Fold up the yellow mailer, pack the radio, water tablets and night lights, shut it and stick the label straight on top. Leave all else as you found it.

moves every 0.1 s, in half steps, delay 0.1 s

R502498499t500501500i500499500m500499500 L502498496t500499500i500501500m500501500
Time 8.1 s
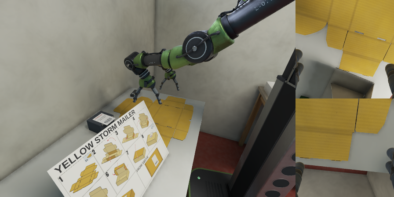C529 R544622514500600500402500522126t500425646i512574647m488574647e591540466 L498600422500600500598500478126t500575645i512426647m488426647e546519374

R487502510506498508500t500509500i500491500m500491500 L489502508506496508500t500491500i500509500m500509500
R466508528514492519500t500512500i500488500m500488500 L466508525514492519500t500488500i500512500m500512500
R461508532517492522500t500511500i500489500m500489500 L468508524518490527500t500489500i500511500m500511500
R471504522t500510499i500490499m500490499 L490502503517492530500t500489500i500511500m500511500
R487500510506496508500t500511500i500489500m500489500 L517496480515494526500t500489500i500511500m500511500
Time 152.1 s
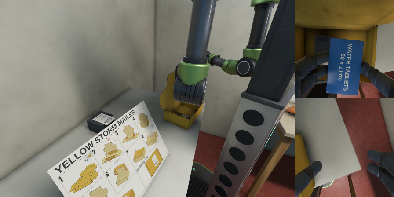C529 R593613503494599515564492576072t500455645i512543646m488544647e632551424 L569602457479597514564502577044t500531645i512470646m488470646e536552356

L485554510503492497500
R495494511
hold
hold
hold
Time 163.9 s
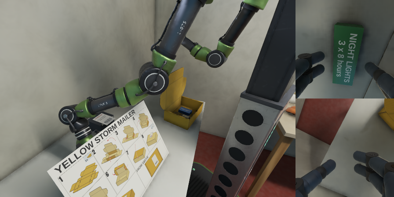C529 R537571526500600500516500401028t500477645i512522647m488522647e603548459 L434638345487599490587507452064t500541645i512460646m488460647e504545366

hold
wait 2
L502498501
hold
Lt500492500i500508500m500508500
Lt500488500i500512500m500512500
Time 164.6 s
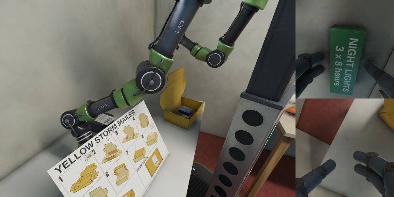C529 R537571526500600500516500401028t500477645i512522647m488522647e603548459 L434641345487599490587507452064t500541645i512460646m488460647e502544366

Lt500488500i500512500m500512500
Lt500488500i500512500m500512500
Lt500498500i500502500m500502500
Lt500493498i500505499m500505499
Lt500487496i500509497m500510497
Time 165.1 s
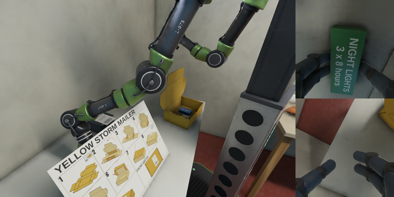C529 R537571526500600500516500401028t500477645i512522647m488522647e603548459 L434641345487599490587507452038t500528645i512472647m488472647e502544366

Lt500484495i500512497m500512497
Lm500512497
Lt500485496i500513497m500514497
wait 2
L502482499
L502466499
L502444499
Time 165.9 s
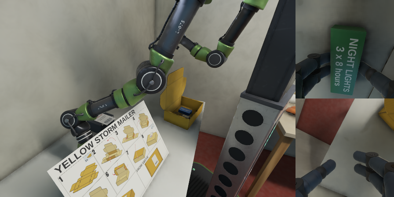C529 R537571526500600500516500401028t500477645i512522647m488522647e603548459 L434640345487599490587507452036t500527645i512474646m488473647e502544366

L502428501
L504420501
L507418506499502502500
R504500501 L526426534499516504500
L547436566500530508500
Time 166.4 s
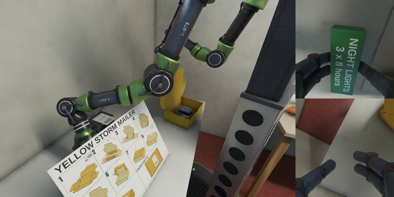C529 R537571526500600500516500401028t500477645i512522647m488522647e603548459 L434626346486598490587507451036t500527645i512474646m488473647e509547367

L564442593499540510500
L572446604501544513500
L575446607503546513500
L575448607503548513500
L573448606503548513500
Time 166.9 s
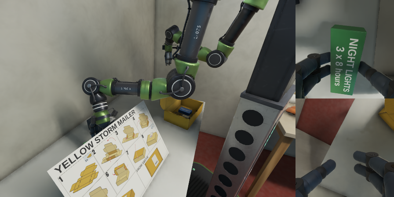C529 R538571527500600500516500401028t500477645i512522647m488522647e603548459 L446615365476597495569513429036t500527645i512474646m488473647e530552371

L573448606505548514500
L573448606507548512500
R502498499 L573448606507548512500
L571448606507548512500
L571448606510548511500
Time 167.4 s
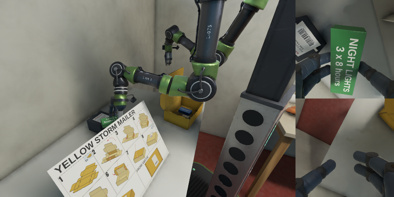C529 R538571527500600500516500401028t500477645i512522647m488522647e603548459 L460604387468594507541520411036t500527645i512474646m488473647e550552367

L571450606510548511500
L571450606510548509500
L571450606512548509500
L570448605513548507500
L570448605513548507500
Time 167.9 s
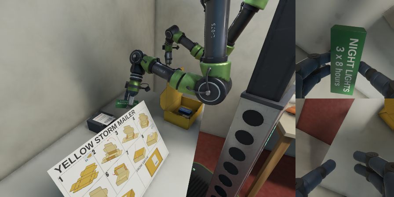C529 R538571527500600500516500401028t500477645i512522647m488522647e603548459 L474594409466591523508527404036t500527645i512474646m488473647e557551358

L567452600513546507500
L549464573509534504500
L528480543
hold
hold
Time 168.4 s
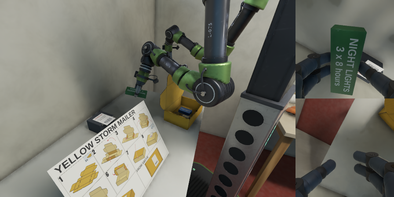C529 R538571527500600500516500401028t500477645i512522647m488522647e603548459 L484586425470588536484533407036t500527645i512474646m488473647e554551353

hold
hold
B497499501
B488494502
B476488505
B464482508
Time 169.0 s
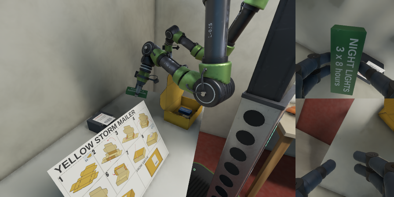C529 R538572526500600500517500401028t500477645i512522647m488522647e605548458 L485587424470588537484533407036t500527645i512474646m488473647e556551352

B455477510
B449473511
B447472512
B448473512
B452476511
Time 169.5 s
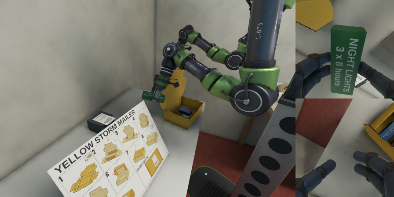C529 R560571512500600500520500402028t500477645i512522647m488522647e628548447 L511586408468588536487533407036t500527645i512474646m488473647e583550340

B459479509
B469484507
B480490505
hold
hold
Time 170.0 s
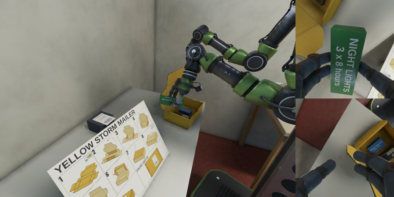C529 R577571502499600500523500403028t500477645i512522647m488522647e646548440 L531586397467588535490533406036t500527645i512474646m488473647e605551331

hold
hold
hold
hold
hold
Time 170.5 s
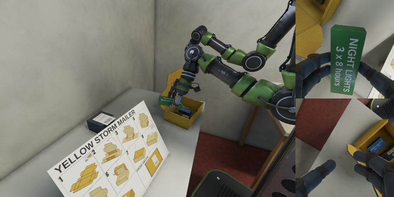C529 R575572503500600500523500403028t500477645i512522647m488522647e646548440 L529587397468588534490533406036t500527645i512474646m488473647e605551331

hold
hold
hold
hold
hold
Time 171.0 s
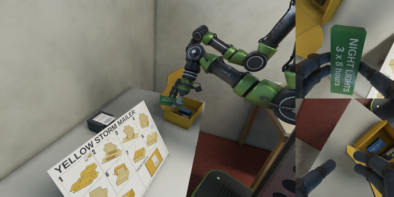C529 R576571502500600500523500403028t500477645i512522647m488522647e646548440 L530586397468588535490533406036t500527645i512474646m488473647e605551331

hold
L523516531494514498500
L542538567489526494500
L556554595484538492500
L561560605481542494500
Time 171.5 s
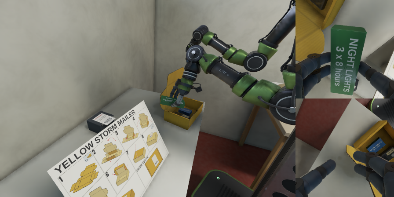C529 R576571502500600500523500403028t500477645i512522647m488522647e647548440 L532589401470589534485531406036t500527645i512474646m488473647e603551332

L565560607481544494500
L567560607481544494500
L567558606479542493500
L567558607477540494500
L569558608474540495500
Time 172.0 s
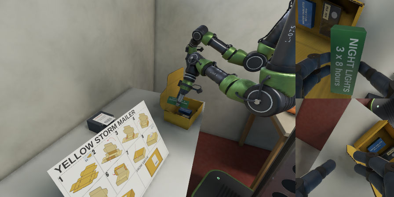C529 R576571502500600500523500403028t500477645i512522647m488522647e647548440 L545601423484595528459519411036t500527645i512474646m488473647e593553343

L564556604474536495500
L547540573480526497500
L527520539
L513506513496506499500
hold
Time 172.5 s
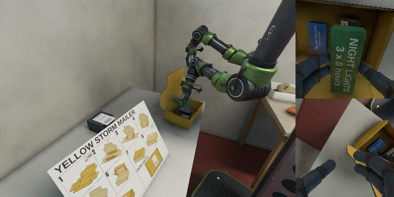C529 R576571503500600500523500403028t500477645i512522647m488522647e647548439 L556612441491598515441507420036t500527645i512474646m488473647e589552362

L501498496
hold
L501514498
L500542500
L503566499
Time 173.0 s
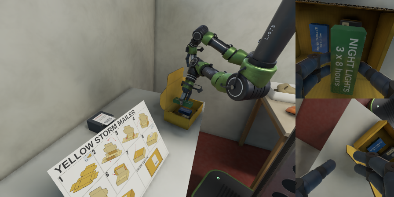C529 R576571502500600500523500403028t500477645i512522647m488522647e647548439 L556612441492599515440507420036t500527645i512474646m488473647e588551362

L501580498m500514496
L501582498
L501576498
L501564498
L501550496
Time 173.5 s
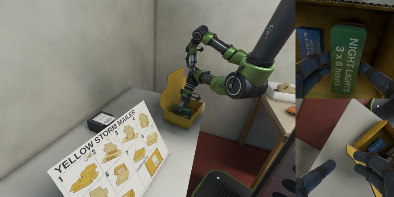C529 R576571502500600500523500403028t500477645i512522647m488522647e647548439 L556627441491599515440507420036t500527645i512474646m488474647e588551365

L501532498
L503516499
hold
hold
hold
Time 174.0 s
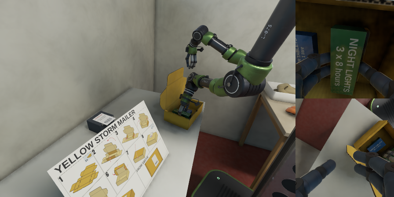C529 R576571502500600500523500403028t500477645i512522647m488522647e647548439 L556634441492599515440507420036t500527645i512474646m488474647e588551367

hold
hold
L499500497
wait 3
Lt500489497i500509498m500510497
Lt500496499i500503499m500504499
Lt500501500i500499500m500499500
Lt500502500i500498500m500498500
Lt500503500i500497500m500497500
Lt500504500i500496500m500496500
Lt500508500i500493500m500493500
Lt500506500
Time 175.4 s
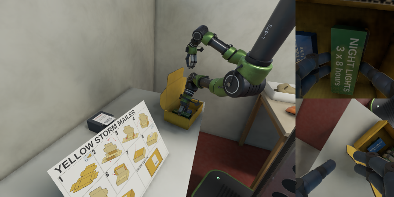C529 R576571502500600500523500403028t500477645i512522647m488522647e647548439 L556635441492599515440507420044t500531645i512470646m488470647e588551367

hold
hold
hold
hold
R492506493494488498500 L501482498t500492500i500508500m500509500
R481514487487478495500 L501464498t500488500i500512500m500512500
